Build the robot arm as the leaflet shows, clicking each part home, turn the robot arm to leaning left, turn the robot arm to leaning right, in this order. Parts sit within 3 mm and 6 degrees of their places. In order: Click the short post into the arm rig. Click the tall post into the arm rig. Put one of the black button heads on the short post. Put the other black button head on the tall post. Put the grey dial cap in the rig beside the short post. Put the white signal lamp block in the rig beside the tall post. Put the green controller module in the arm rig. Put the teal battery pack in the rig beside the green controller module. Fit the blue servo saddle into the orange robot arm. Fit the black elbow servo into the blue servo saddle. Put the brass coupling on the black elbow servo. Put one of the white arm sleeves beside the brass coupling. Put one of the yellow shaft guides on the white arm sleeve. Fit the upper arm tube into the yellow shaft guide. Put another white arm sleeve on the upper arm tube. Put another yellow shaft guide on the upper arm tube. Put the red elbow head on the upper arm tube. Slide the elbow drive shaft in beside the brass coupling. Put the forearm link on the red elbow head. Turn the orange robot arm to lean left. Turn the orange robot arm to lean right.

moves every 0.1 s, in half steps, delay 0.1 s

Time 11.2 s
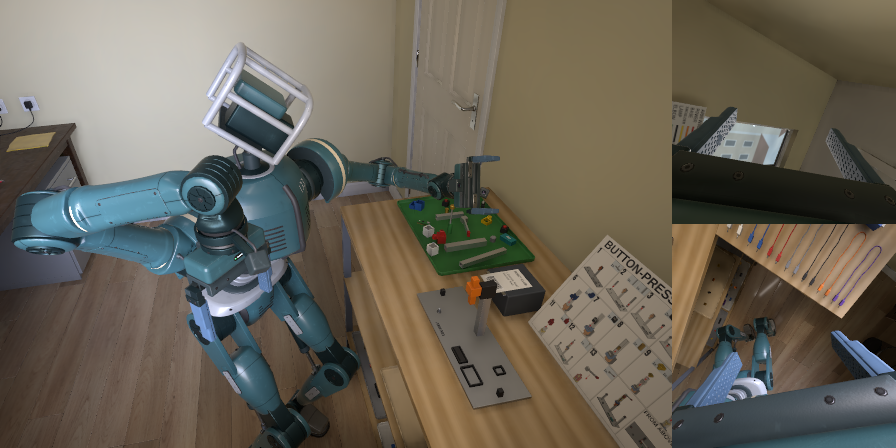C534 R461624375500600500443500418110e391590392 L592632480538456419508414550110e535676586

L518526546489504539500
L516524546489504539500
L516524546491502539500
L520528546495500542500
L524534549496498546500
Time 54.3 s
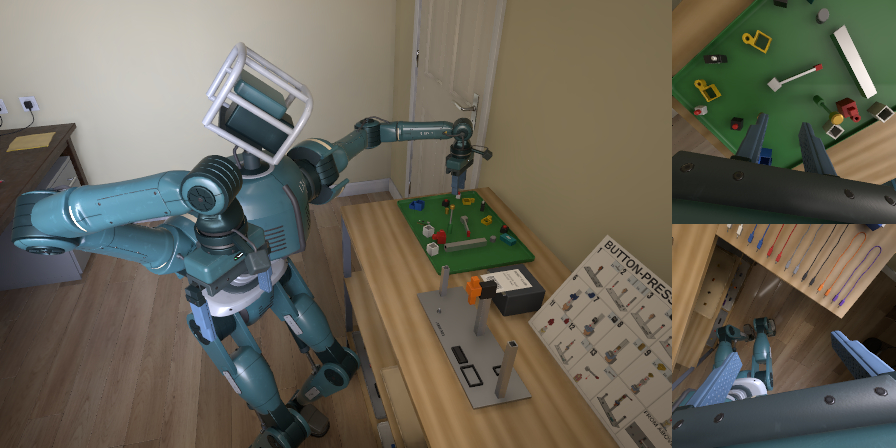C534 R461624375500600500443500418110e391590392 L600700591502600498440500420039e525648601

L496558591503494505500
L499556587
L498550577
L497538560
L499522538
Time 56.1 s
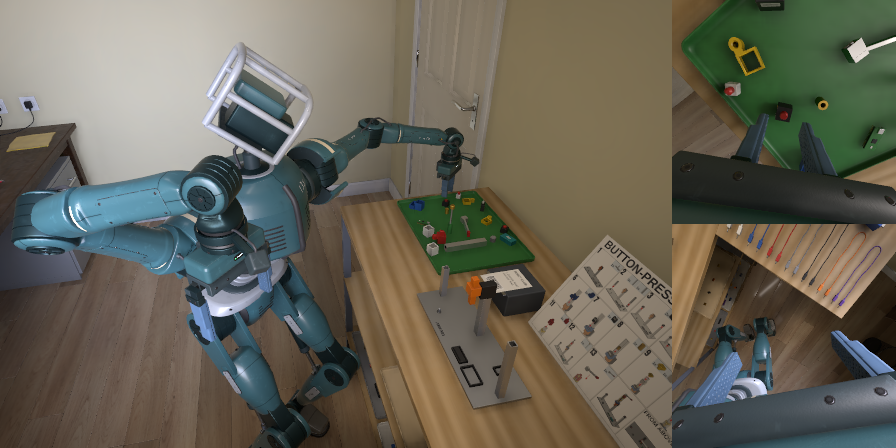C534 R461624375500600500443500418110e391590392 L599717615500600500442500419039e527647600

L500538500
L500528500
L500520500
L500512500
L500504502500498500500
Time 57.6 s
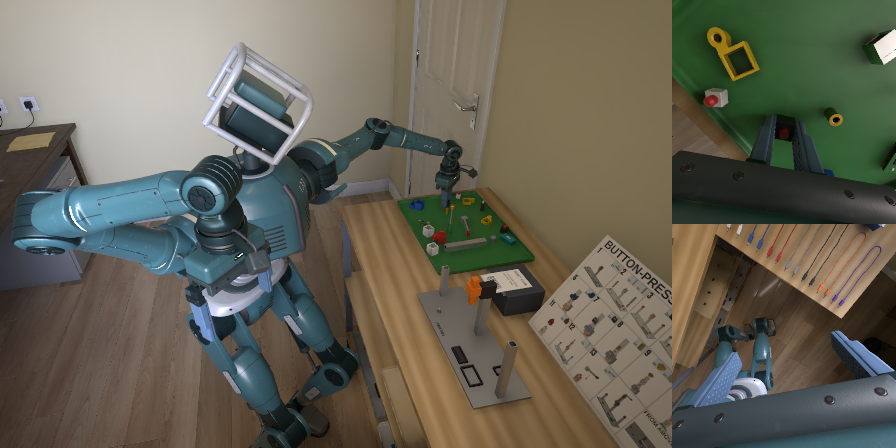C534 R461624375500600500443500418110e391590392 L599726615500600500442500418021e530647599

L500454500
L500454500
L500472500
L500490500
hold
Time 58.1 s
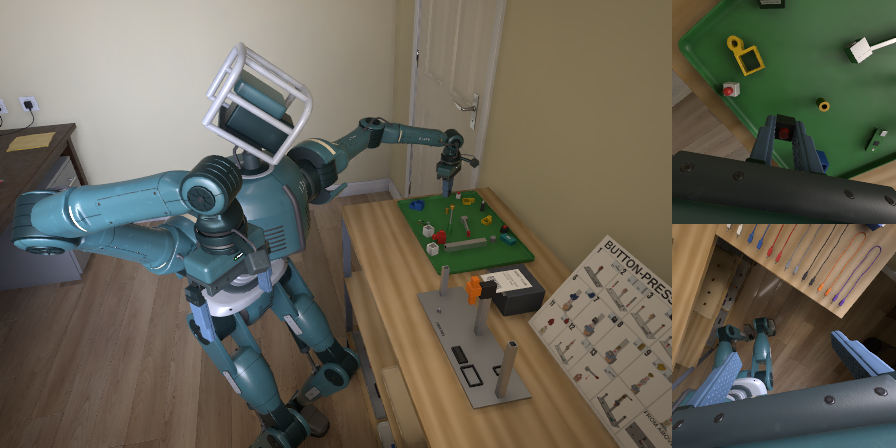C534 R461624375500600500443500418110e391590392 L599717615500600500442500418021e527647600

hold
hold
hold
L500502500
L502502498
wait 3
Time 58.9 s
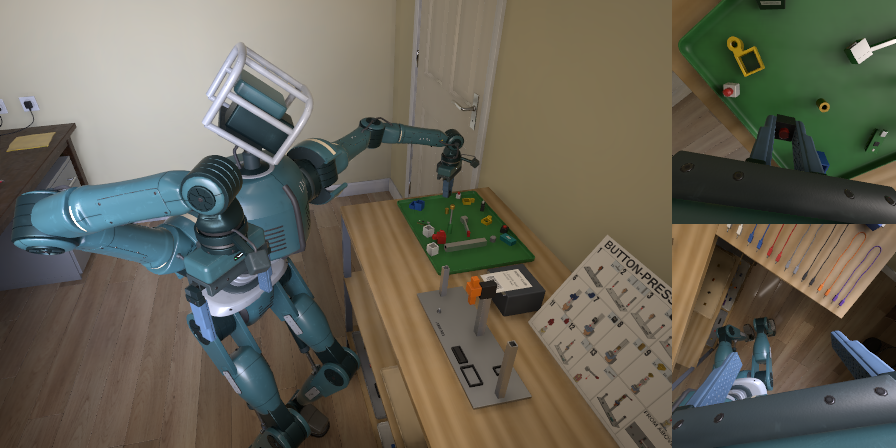C534 R461624375500600500443500418110e391590392 L599717615500600500442500418021e527647600

L489488482500496500500
L478476462500490500500e460512519
L467462443500486500500e451514524
L462456430500484500500e456514521
L459452424500482502500
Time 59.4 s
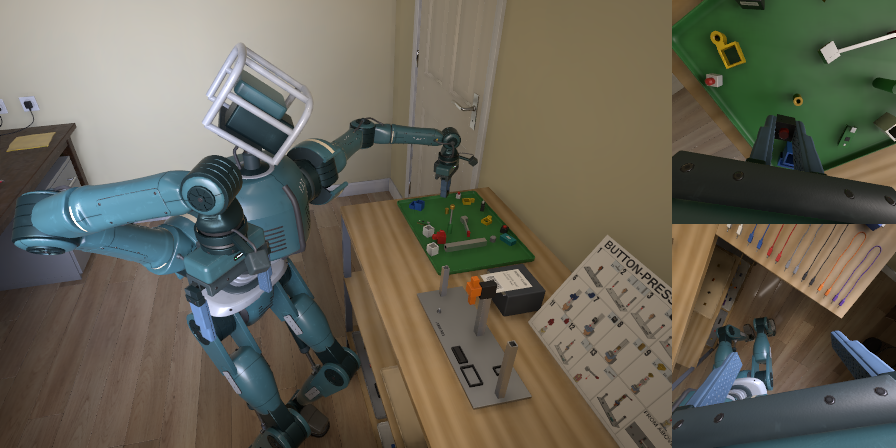C534 R461624375500600500443500418110e392591392 L593710603501600501450501413021e518649605

L460454420498480502500
L462460416500480502500
L467464411500482502500
L475470404498482502500
L479476401498482502500e522498492
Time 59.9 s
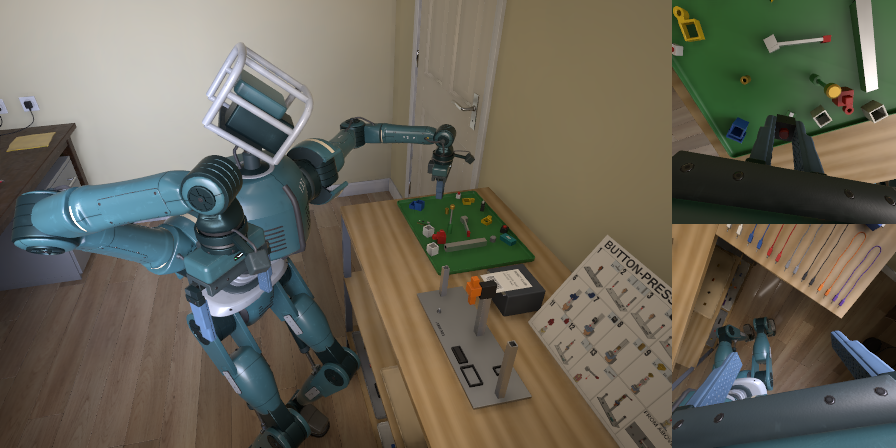C534 R461624375500600500443500418110e392590392 L584699579501600501467501406021e514649606

L485482400498482502500e531502487
L490486399498482500500
L492488399500480500500
L494490399500480502500
L494490399498482502500
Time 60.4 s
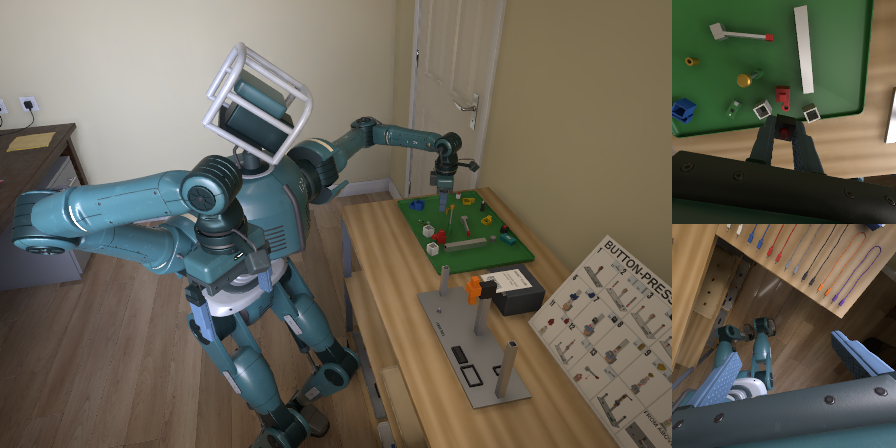C534 R461624375500600500443500418110e391590392 L581695554500600501482501402021e523648603

L492490399498482500500
L492488399500482500500
L494490399500482500500
L494490399498482500500
L490492399498480500500
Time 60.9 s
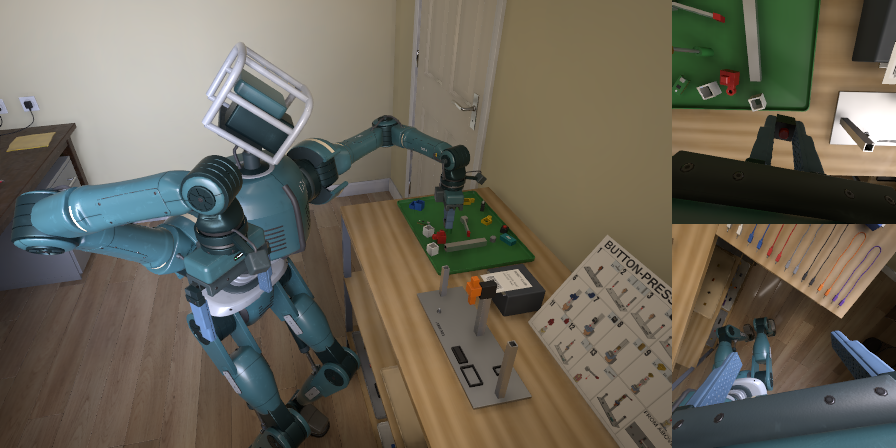C534 R461624375500600500443500418110e391590392 L580692526500600501499501400021e539642591

L487498400498480500500
L483506400500482502500e551478432
L476516404500484502500
L473524414498486500500
L475528437498492500500
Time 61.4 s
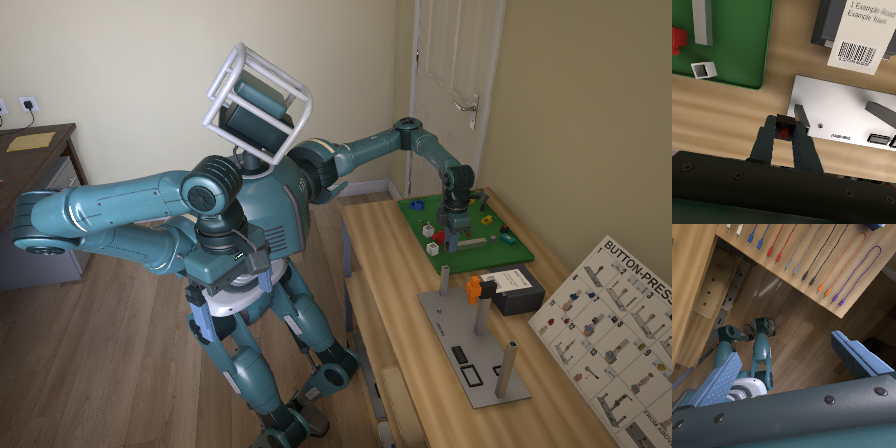C534 R461624374500600500443500418110e391590392 L574695497500600501518501402021e556637570

L481522458
L490512478
hold
hold
hold
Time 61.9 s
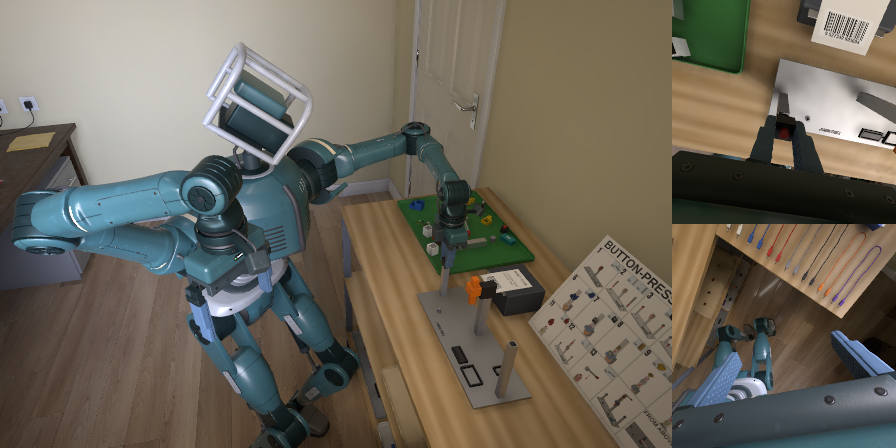C534 R461624375500600500443500418110e391590392 L572698491500600500519500402021e558638565

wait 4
L500508502502498500500
L499516504
L500514502
L500508502
hold
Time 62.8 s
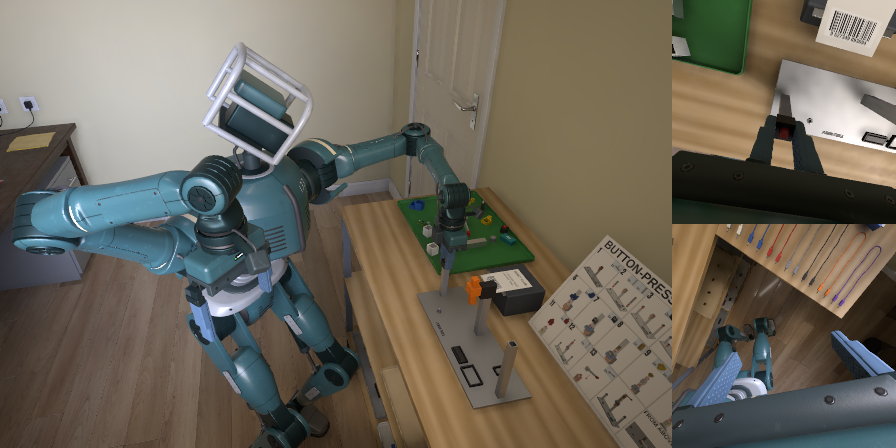C534 R461624375500600500443500418110e391590392 L572700492499600501519501402021e558639565

hold
hold
L500506498500500502500
L501514496
L500516498
L500516500
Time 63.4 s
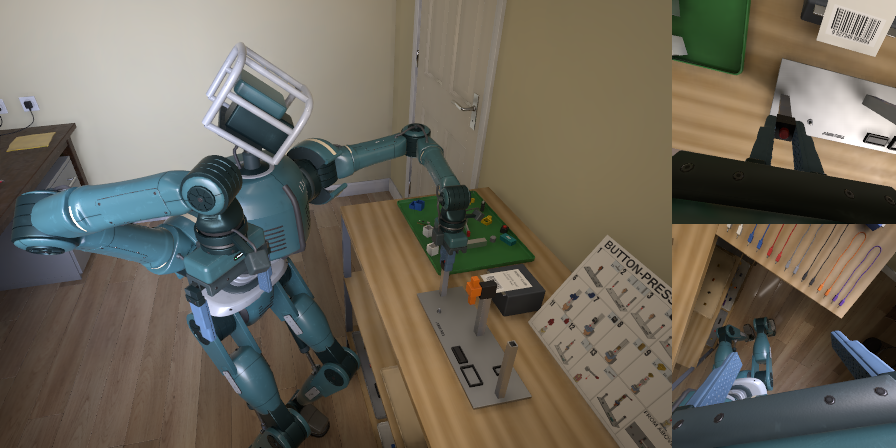C534 R461624375500600500443500418110e391590392 L572702492498600501519501402021e558640564

L498518500
L498518500
L498520500
L498526500500500502500
L498528500
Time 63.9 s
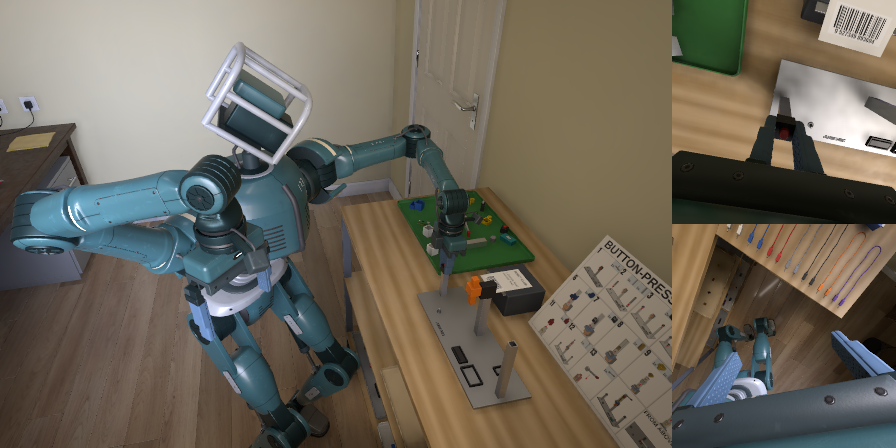C534 R461624375500600500443500418110e391590392 L572704492500600501519501402021e558640565

hold
hold
L498516500
L498504500
L498500500
L500498498
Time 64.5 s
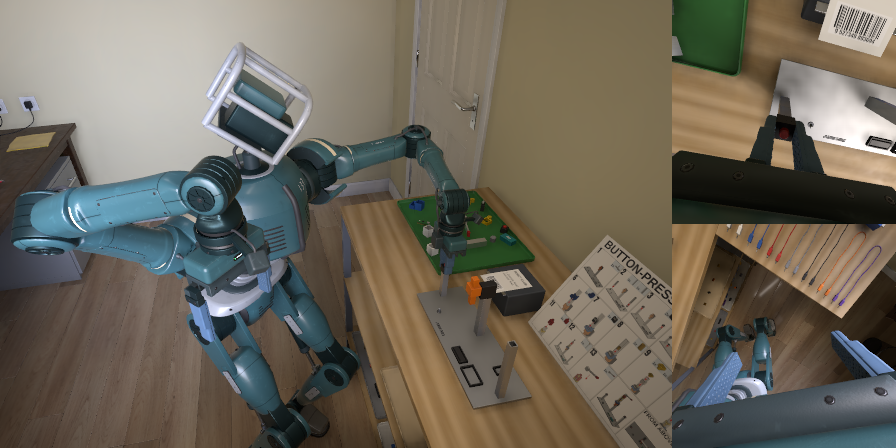C534 R461624375500600500443500418110e391591392 L572704492499600501519501402021e558640565

hold
hold
L500498498500500502510
hold
hold
hold
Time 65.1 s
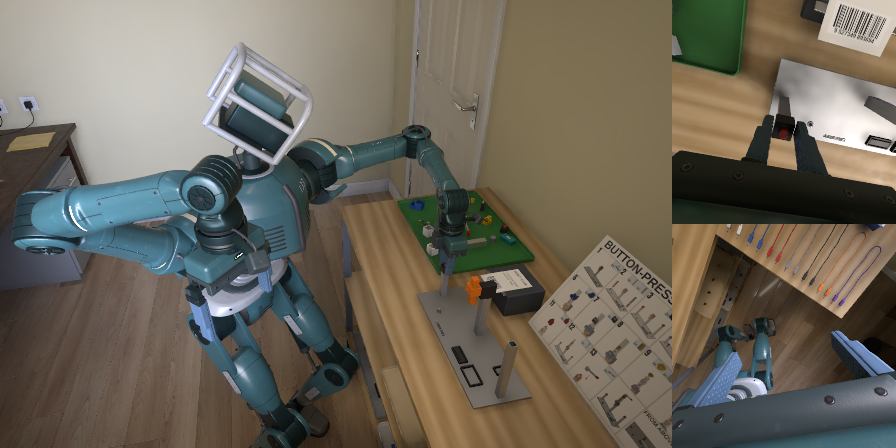C534 R461624375500600500443500418110e391590392 L572704492499600500519501402031e558640565

L500498502
L500482500
L500464500e497480504
L500448500
L506440503500498498500
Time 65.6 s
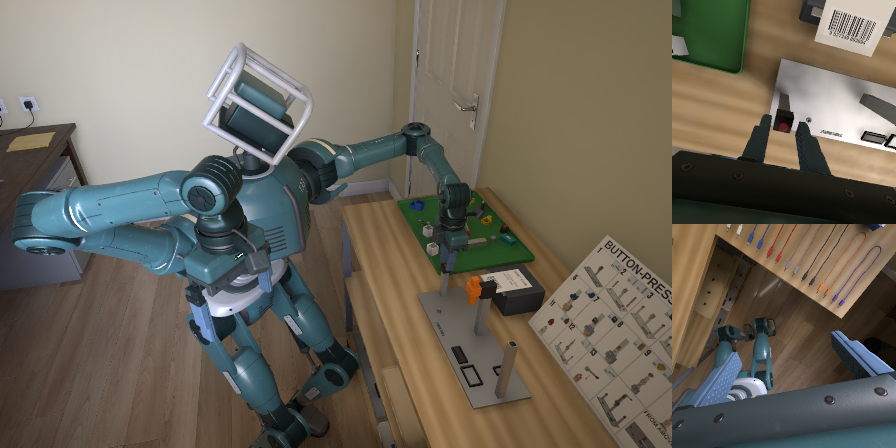C534 R461624375500600500443500418110e391591392 L572698492498600500519501402031e558638565

L526454525501490492500
L550478550504480487500
L566506565505476485500
L572526572505476485500
L574538574505476485500
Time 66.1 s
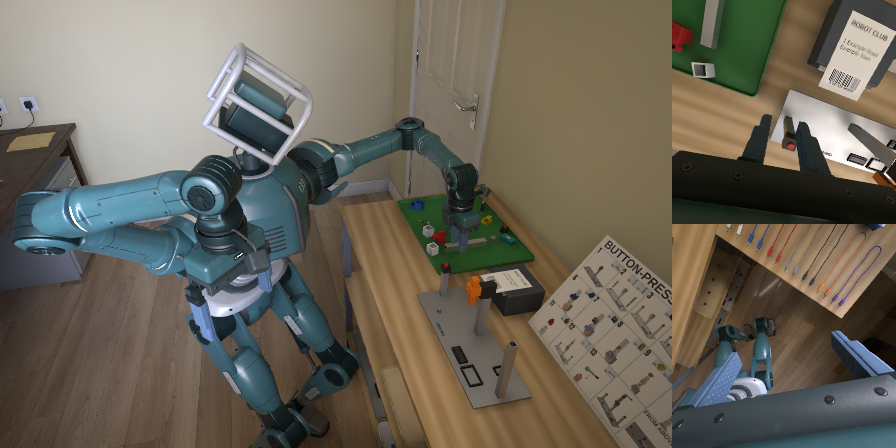C534 R461624375500600500443500418110e392591392 L585693505509599504536500407031e554638573

L572538572507478485500
L572538572507478483500
L574538576509476483500e489506516
L571534580509476485500
L569528581509476485500
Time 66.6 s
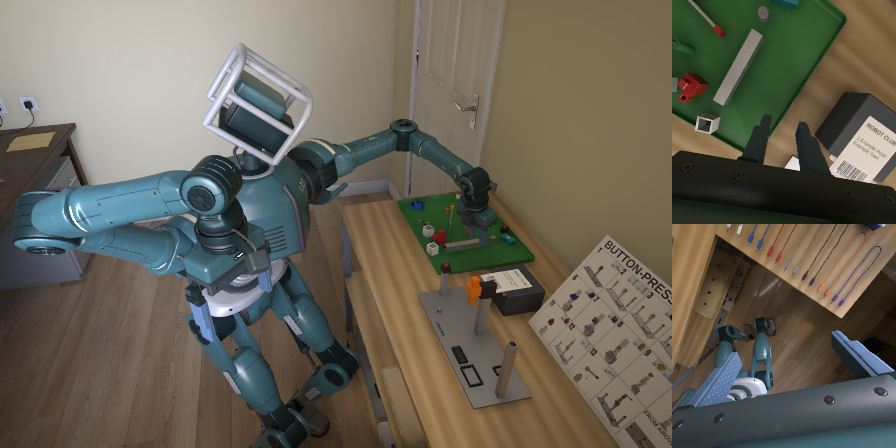C534 R461624375500600500443500418110e392591392 L605703526521597514556500417031e550641579

L566528583511476486500
L568526583511476486500
L569524579511476486500
L571526580513476486500
L569526577512478488500e516504478
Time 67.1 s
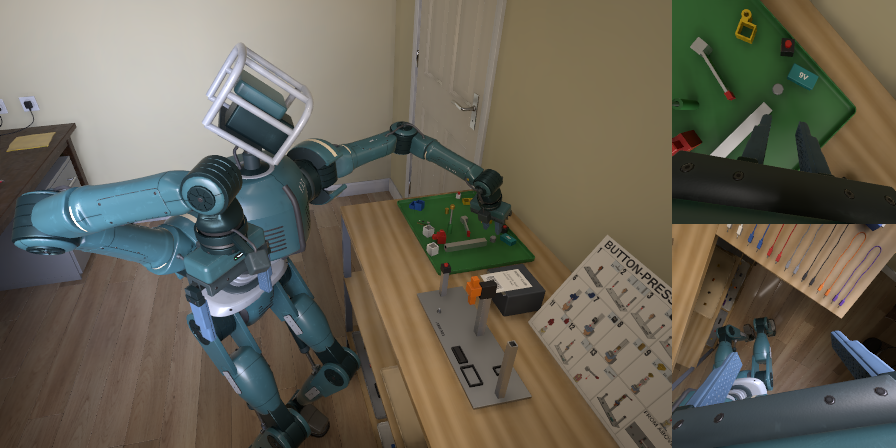C534 R461624375500600500443500418110e391591392 L622710547527592528572500430031e550643579

L564522572510480490500e519504473
L553518558508484491500e517506473
L539514542507490493500
L521506520
L505502505500498498500
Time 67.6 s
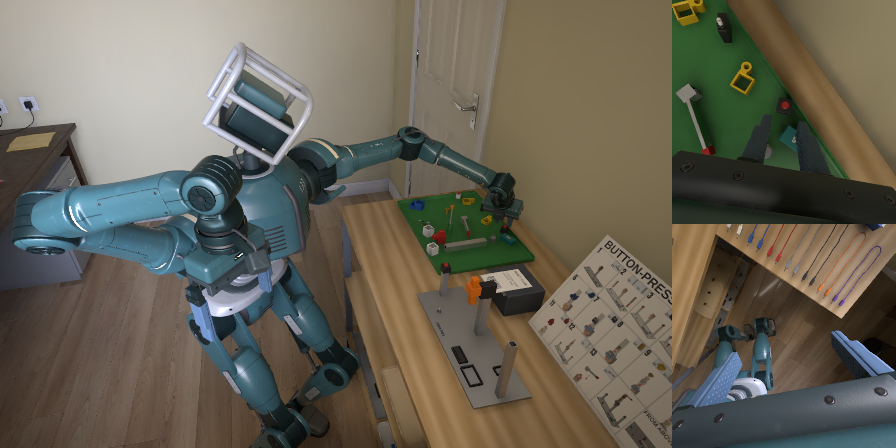C534 R461624375500600500443500418110e391590392 L636715563529587540581500442031e555645572

hold
L500500498
L502502500
L506518509500502500500
L511536518
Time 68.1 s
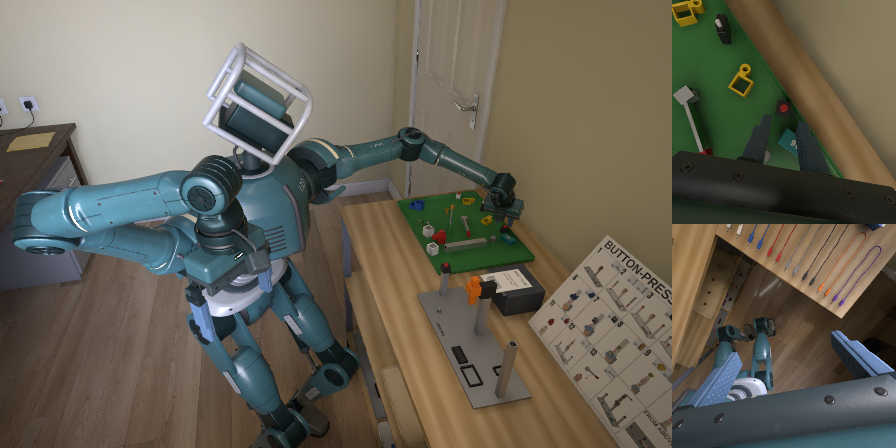C534 R461624375500600500443500418110e391590392 L636715564529587540582499442031e555645572

L511540518
L510532514
L508524510
L507518507
L503510505
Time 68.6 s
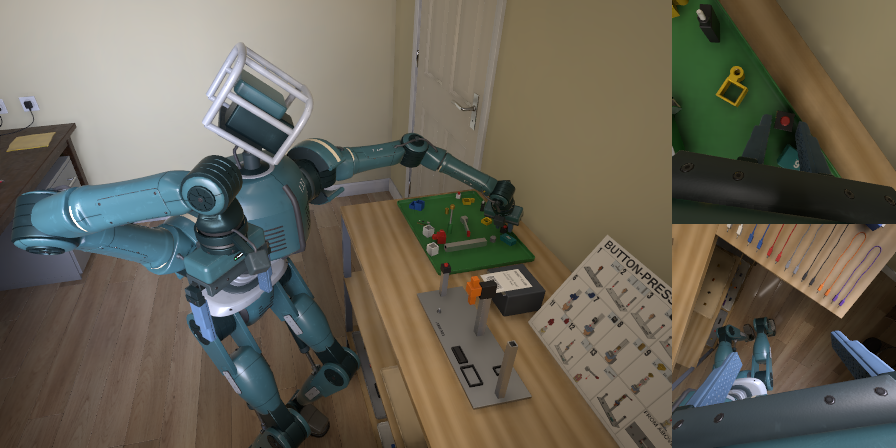C534 R461624375500600500443500418110e391590392 L639725568529587540581499442031e557649568

hold
hold
L500500500500500500469
hold
hold
hold
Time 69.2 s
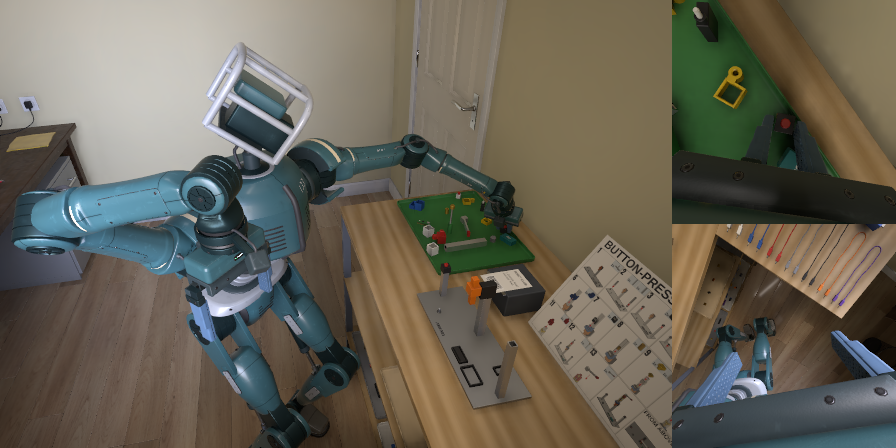C534 R461624375500600500443500418110e391590392 L639725568529587540581499442022e557649568

L500496500
L500480500
L500462500
L500452500
L500454500
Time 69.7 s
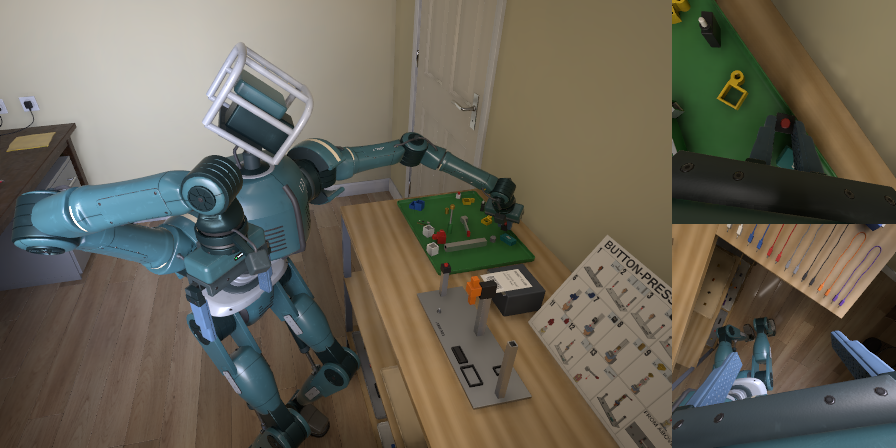C534 R461624375500600500443500418110e391590392 L639719568530587540581499441021e556647570

L500472500
L500492500
hold
hold
L491488480500510500500
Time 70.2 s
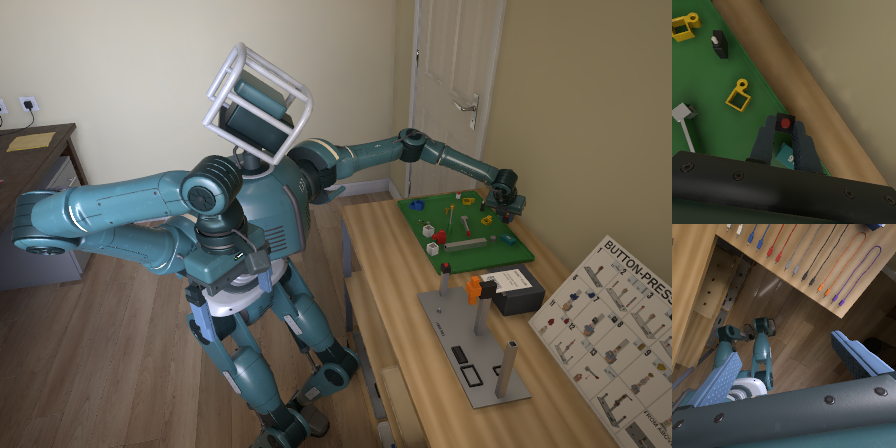C534 R461624375500600500443500418110e391590392 L639714568529587540581499442021e555646571

L481476458500520500500
L470464442500528498500
L466458431500534500500
L463456424500538500500
L463456422500538500500
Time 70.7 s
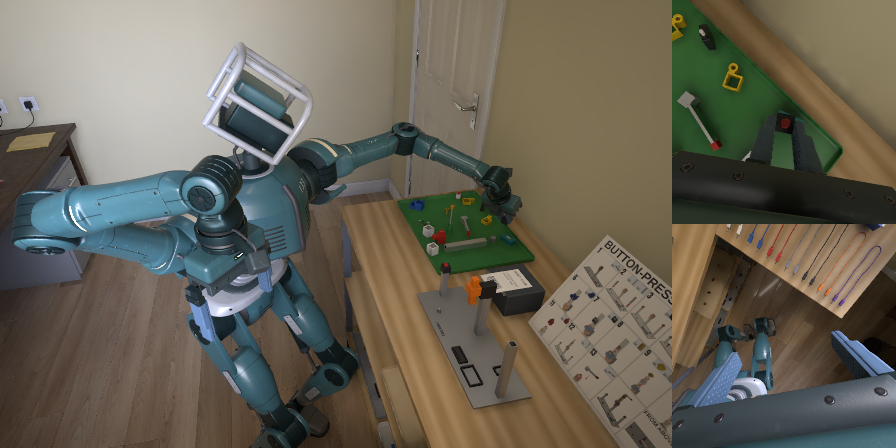C534 R461624375500600500443500418110e391590392 L633706554539587532565499424021e551643578

L461454420500538500500e490486512
L461454422500538502500e495484505
L463456422500538502500
L463454420500538500500
L463456420500536500500
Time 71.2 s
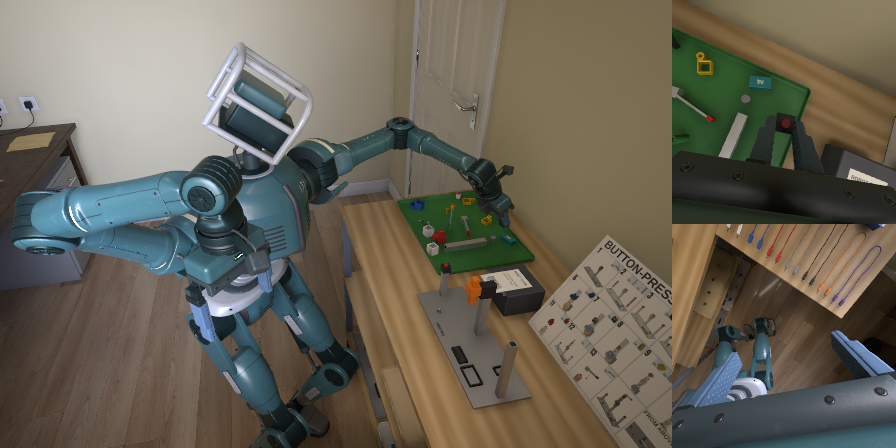C534 R461624375500600500443500418110e391590392 L621692530548586514530499405021e549640581

L464460418500538500500
L468464415500538500500
L471468412500538500500
L474474408500538502500e520482467
L478480407500538502500e521480463
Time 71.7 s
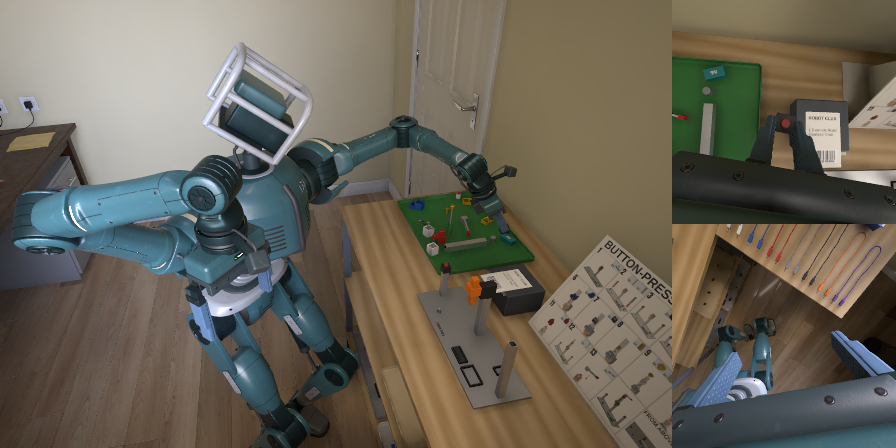C534 R461624375500600500443500418110e391590392 L613683509550586498498499400021e551638577

L482482405498538500500e522480457
L485486404498538500500e522486455
L484486406500538500500
L483488403500538500500
L485488404498538500500
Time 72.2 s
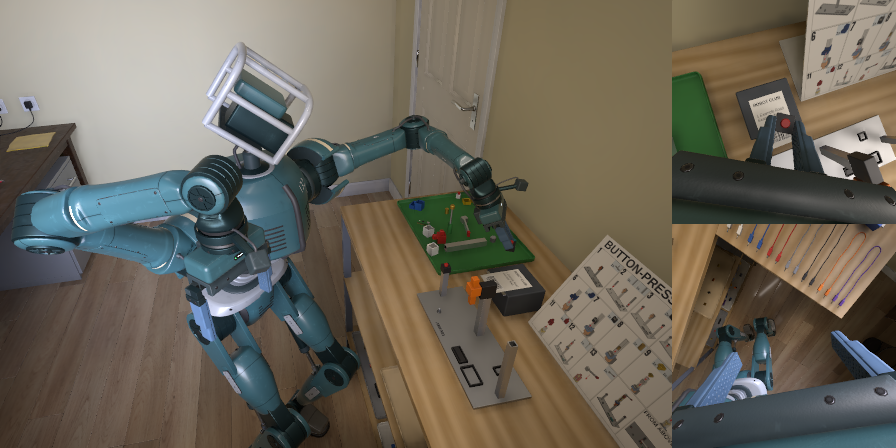C534 R461624375500600500443500418110e391590392 L609679482546587480462499407021e558633565

L483488403498538500500
L483488403500538500500
L485486404500538500500
L485486404500538500500e510490433
L484486406498538500500
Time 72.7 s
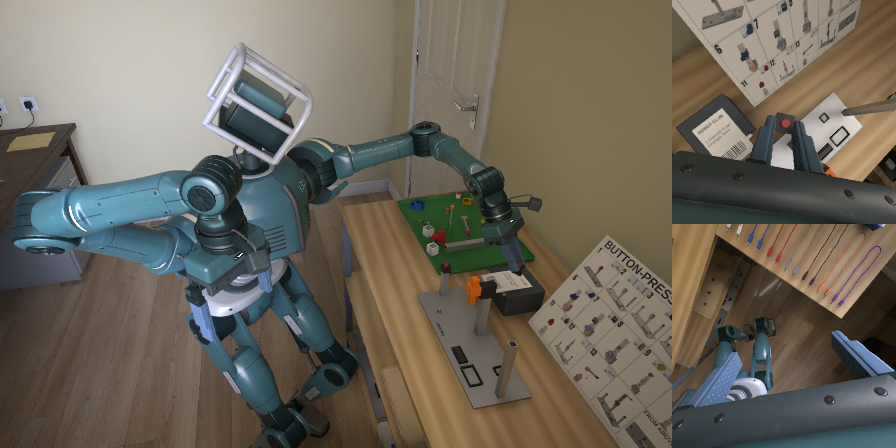C534 R461624375500600500443500418110e391590392 L604675453534587464429499430021e563631544

L482488405498538500500
L479490403498538500500
L472496406500538498500
L463502410500538498500
L453512421498536500500
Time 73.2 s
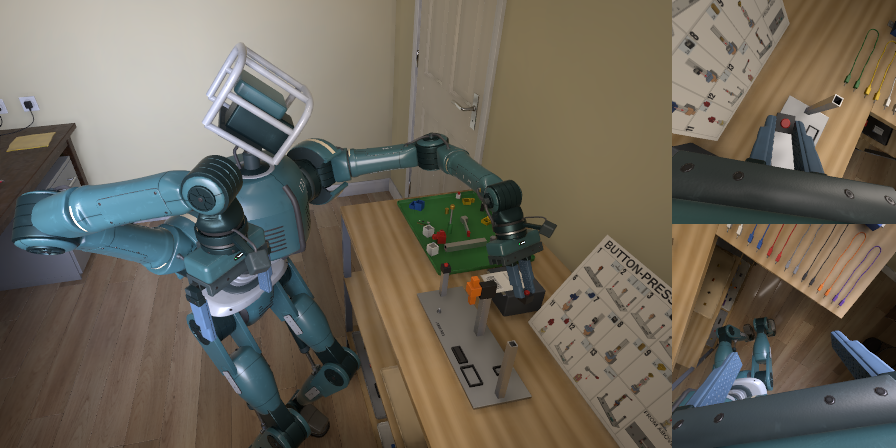C534 R461624375500600500443500418110e391590392 L598673429521587454410499457021e564631527

L447520434498534500500
L452520451500528500500
L461516469500520500500
L477510484500512500500
hold
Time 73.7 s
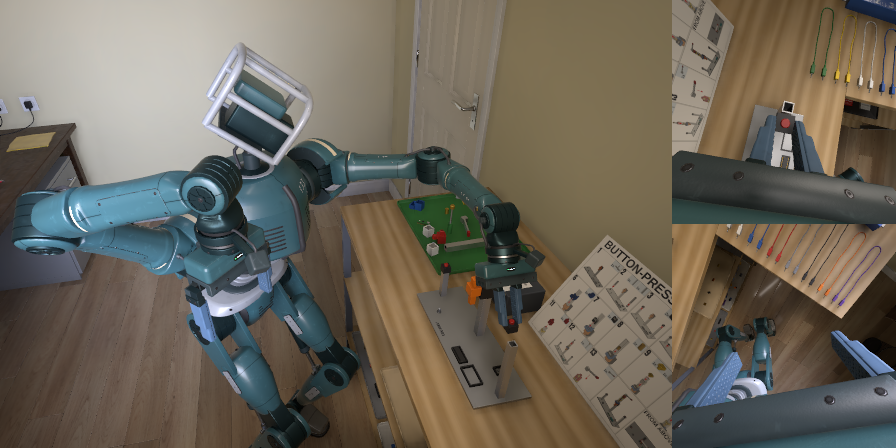C534 R461624375500600500443500418110e391590392 L586678415508586450402499482021e562636514

hold
hold
L502504486
L505508474
L505510472502498500500
L504512478
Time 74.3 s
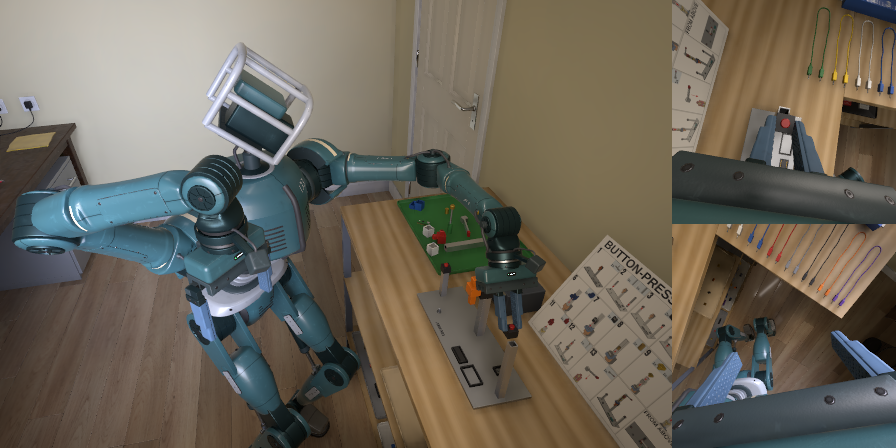C534 R461624375500600500443500418110e391590392 L586679412507587450402498483021e561636511

L502512488
L501508496
hold
L500500500
hold
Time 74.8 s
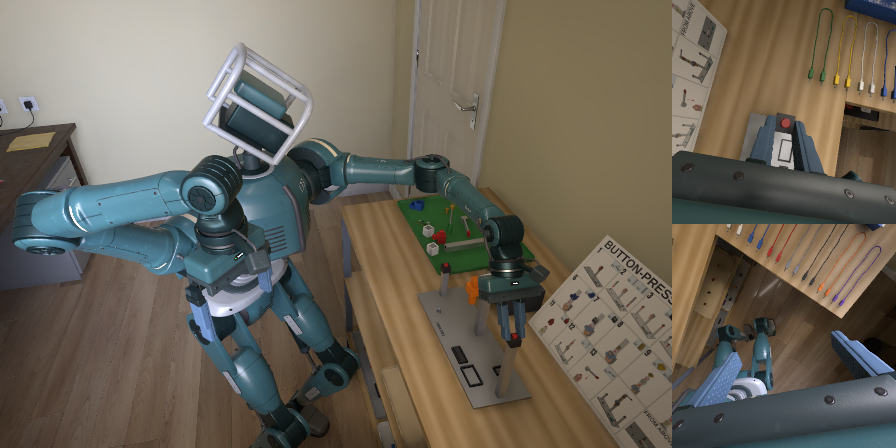C534 R461624375500600500443500418110e391590392 L587681409508587451402499482021e560637507

hold
L498506500
L498514500502502500500
L500516500
L500522500
L498520498
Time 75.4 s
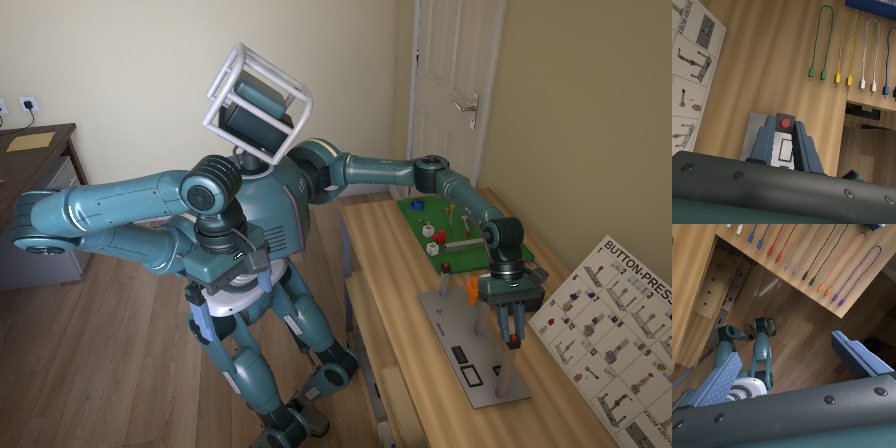C534 R461624375500600500443500418110e391590392 L587683409507587452402499482021e560639507

L498522500
L498530498504500503500
L498536498
L498538498
hold
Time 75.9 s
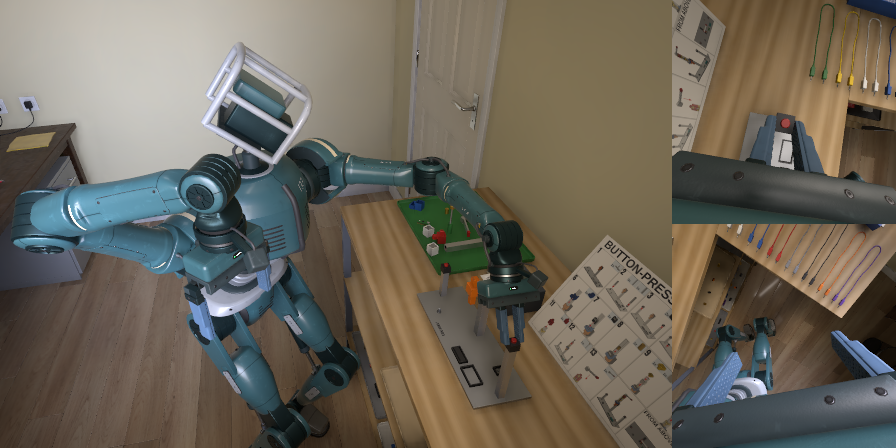C534 R461623375500600500443500418110e392590392 L587684409508587451402499482021e560639507

hold
L498522498504500501500
L498508498
L498502498502500502500
L498498500
hold
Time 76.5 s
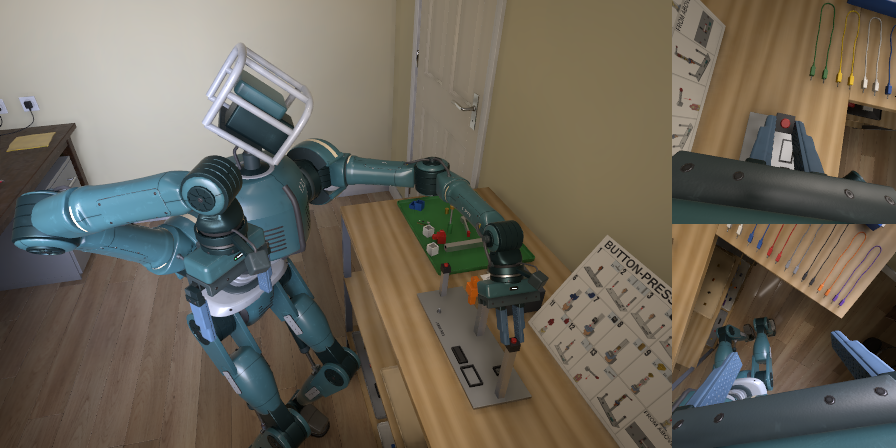C534 R461624375500600500443500418110e391591392 L587684409508587451402499482021e560639507

hold
L498498498500500500510
hold
hold
hold
L501492506
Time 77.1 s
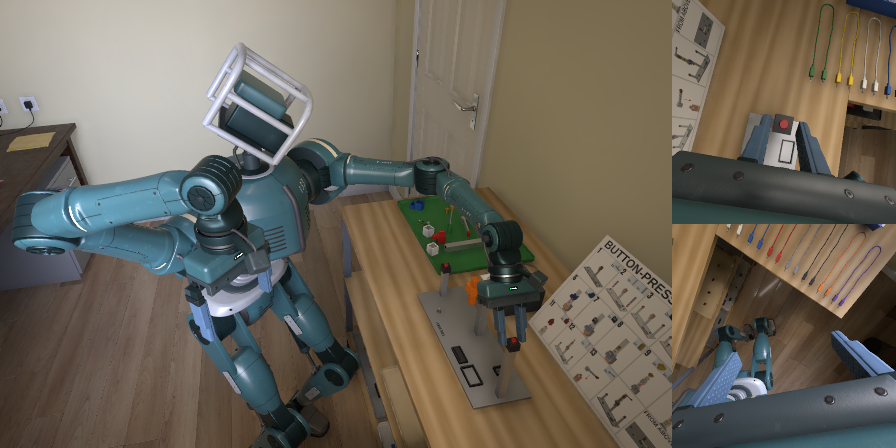C534 R461624374500600500443500418110e391590392 L587684408508587451402499482031e560639507

L499478516
L498462524
L497448530
L500448547502494500500e509464542
L510458571506480501500
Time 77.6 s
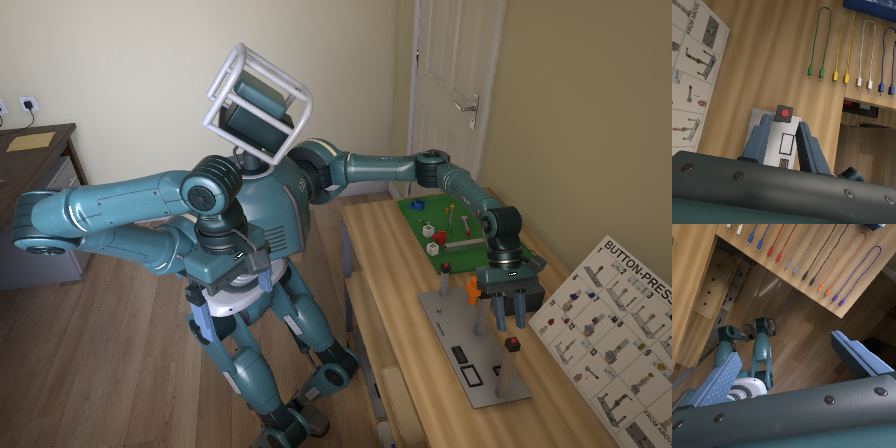C534 R461624375500600500443500418110e391590392 L586674414508587451402499482031e562633514

L521478589509472504504
L527500598511470504500
L531512601511470504500
L533514601509470504500
L532516603509468506500
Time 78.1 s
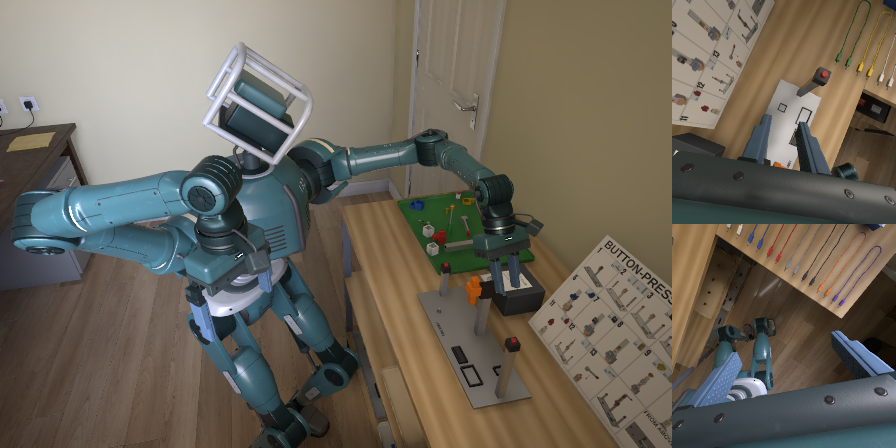C534 R461624375500600500443500418110e391590392 L591671437516591461409499459031e564629530

L533518601509468506500
L533520599509470506500
L531522601509470508500e491504559
L531522601509468508500e487502559
L531526601509468508500e485506558
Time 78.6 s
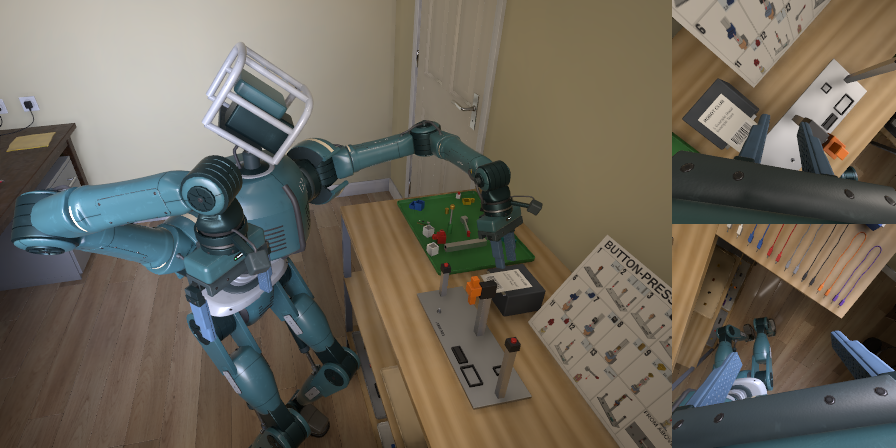C534 R461624375500600500443500418110e391591392 L601677468521595476427498432035e561631552

L529528599507470507500
L529528599507470507500
L529530599507470507500
L529532597506470509500
L529536597506470509500
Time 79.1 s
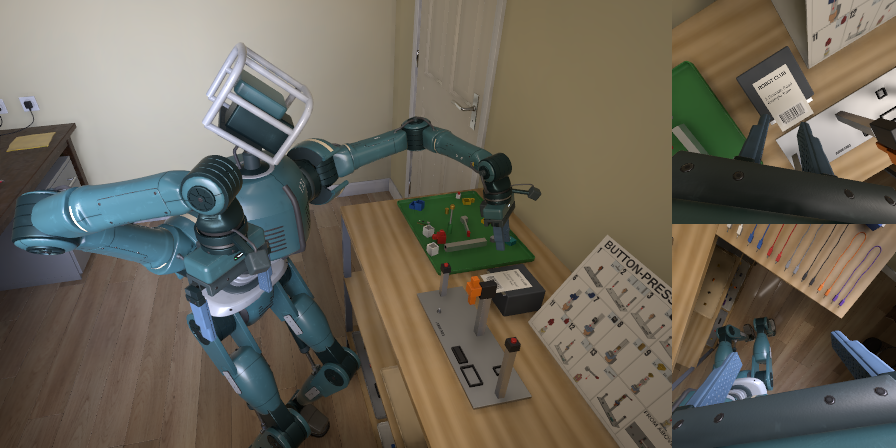C534 R461624375500600500443500418110e391590392 L609685495519597487450499413035e557635566

L528538592504470509500
L528542592504468509500
L527544590504470509500
L524548592503470509500
L525548588503470509500e491506515
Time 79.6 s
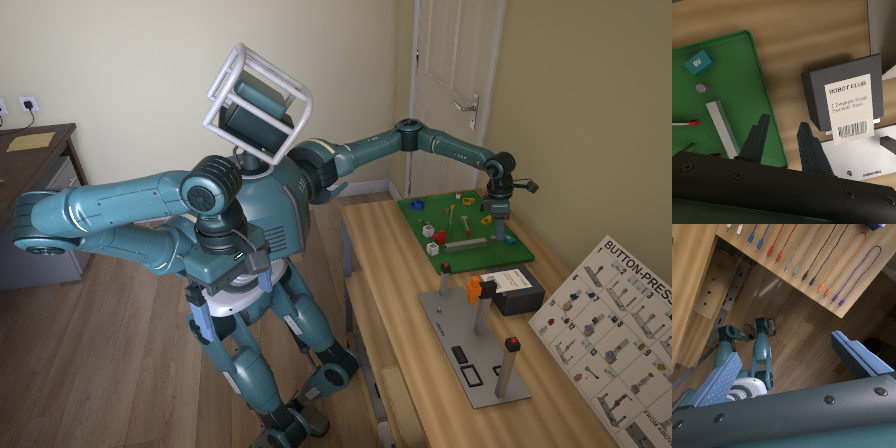C534 R461624375500600500443500418110e391591392 L616696521513599496477499403035e553640574

L525548586503470509500
L527548586501470508500
L525550590500470510500
L526546584500472510500
L521540573501476508500
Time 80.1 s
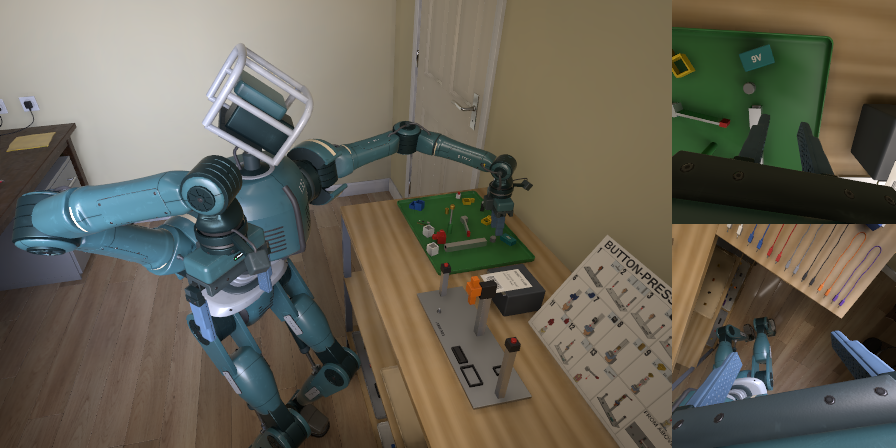C534 R461624375500600500443500418110e392591392 L623710546504600499506499400035e553643575

L517532554501482504500
L510520536500488502500
L505508515
hold
hold
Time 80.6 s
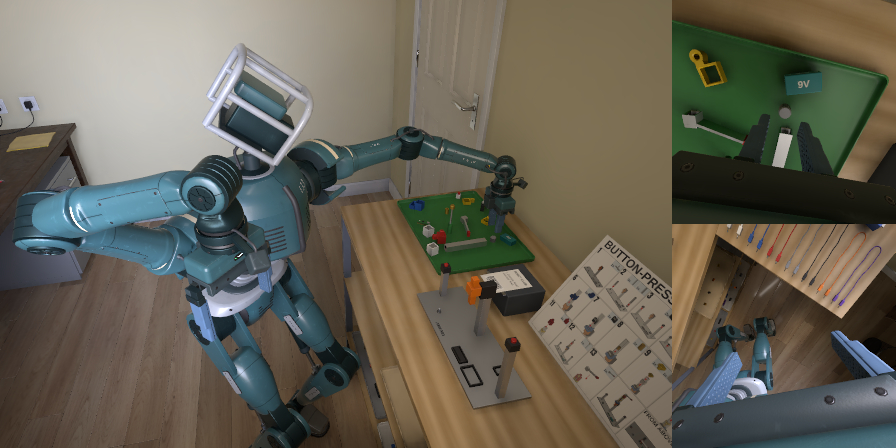C534 R461624375500600500443500418110e392591392 L626716556500600499518499402035e554645573

hold
hold
L500522498502500502500
L500544498
L500548498
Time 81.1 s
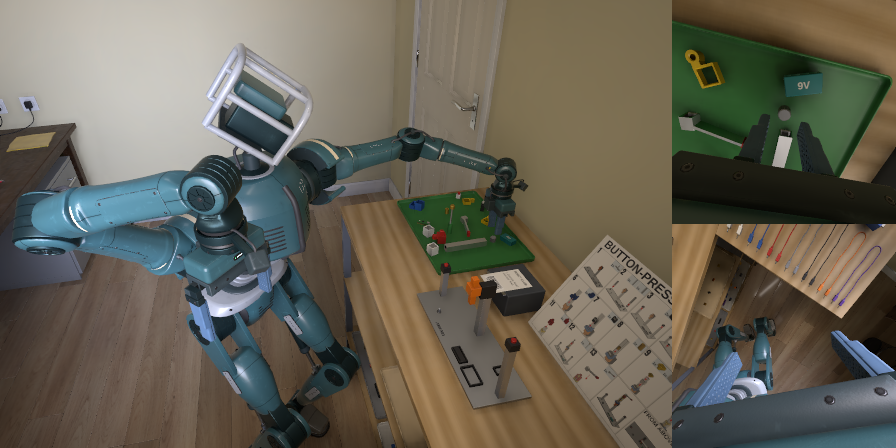C534 R461624375500600500443500418110e392591392 L626720556499600500518500402035e555647571

L500538502
L500528500
L500520500
L500512500
hold
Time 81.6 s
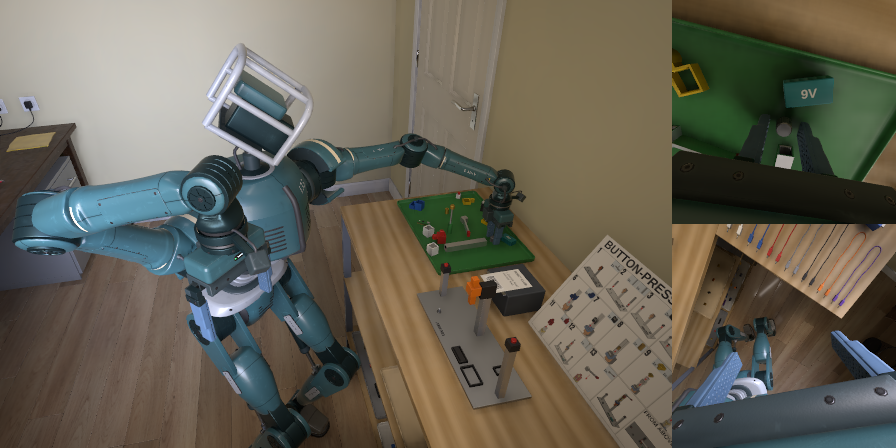C534 R461624375500600500443500418110e392591392 L626727556499600500518500402035e556649569

hold
L500500500500500500465
hold
hold
hold
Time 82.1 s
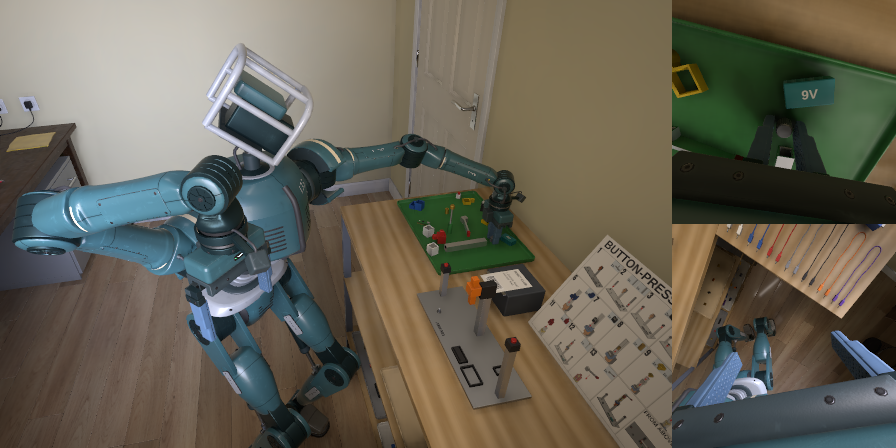C534 R461624375500600500443500418110e392591392 L626728556499600500518500402018e556650569

hold
hold
L500496500
L500480500
L500462500
L500452500
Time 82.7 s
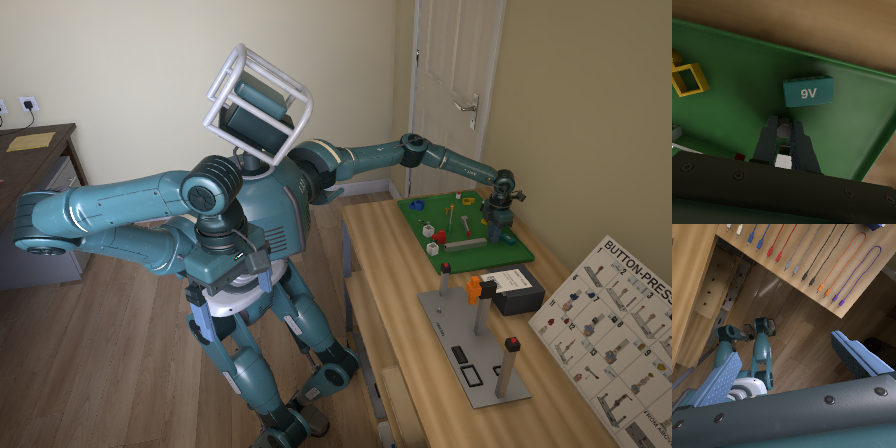C534 R461624375500600500443500418110e392591392 L626726556499600500518500402017e556649570

L500454500
L502472500
L500492500
hold
L500500500
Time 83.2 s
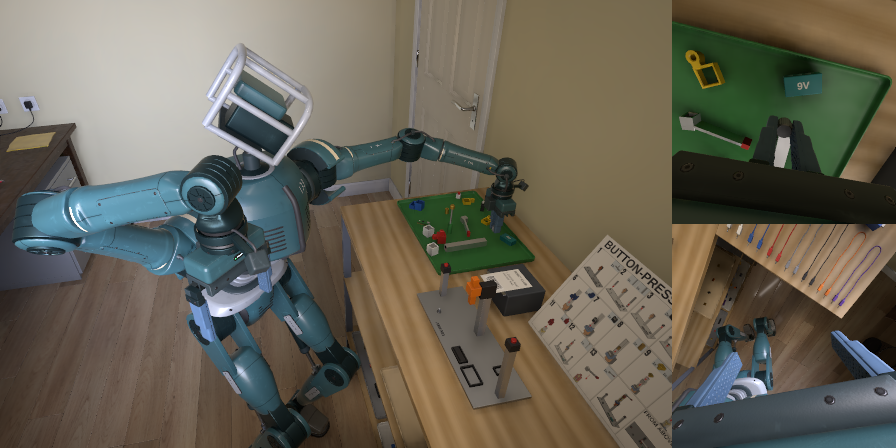C534 R461624375500600500443500418110e392591392 L626717556499600500518500402017e555646572

L496498497
L482488487
L464478473500498500500
L447466458500494500500
L435458446500490500500
